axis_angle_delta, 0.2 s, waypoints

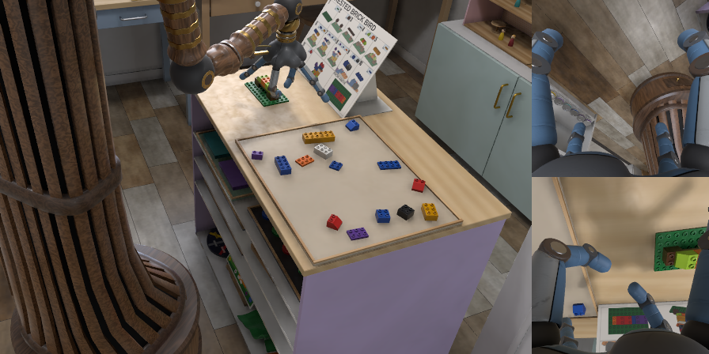R 601 -292 876, 1 -2 -100, 100 1 1, 42, tips 0 -31 162, 143 0 160, 0 31 162, -146 0 158. L 428 493 641, 0 0 -100, 85 -53 0, 195, tips 0 110 179, 110 0 179, 0 -110 179, -110 0 179. Base. Camera -848 -930 1787, 71 33 -62, 46 -89 5

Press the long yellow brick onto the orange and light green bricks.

right position: -2.8 -4.7 -0.9; rotation: -0.06 0.03 1.00 18.0; gripper: 4.2; thumb: 0.0 0.0 0.0; index: 0.4 0.0 -0.4; middle: 0.0 0.0 0.0; ring: 0.0 0.0 0.0
left position: 0.0 0.0 0.0; rotation: 0.99 0.09 -0.08 0.1
base: 0.0 0.0 0.0
